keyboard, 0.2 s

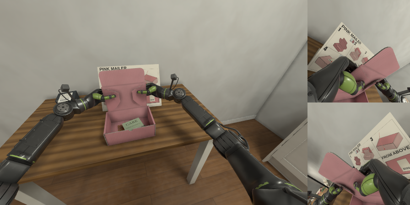R -84 309 551, -97 7 -25, -25 -1 97, 4, tips 15 33 123, 21 52 125, 5 53 124, -13 56 120, -28 52 109. L -212 313 518, 97 9 22, 22 0 -97, 11, tips 15 -28 123, 21 -53 125, 4 -54 125, -12 -56 120, -28 -52 110. Base. Camera 1334, 0 58 82, 100 0 0

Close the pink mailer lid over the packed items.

R> x4 thumb 1 3 -1 index -1 -2 -1 middle 0 -3 0 L> a7 f1 s4 z20 thumb 0 7 0 index 0 -12 0 middle 0 -10 0 ring 0 -7 1 little 0 -14 0
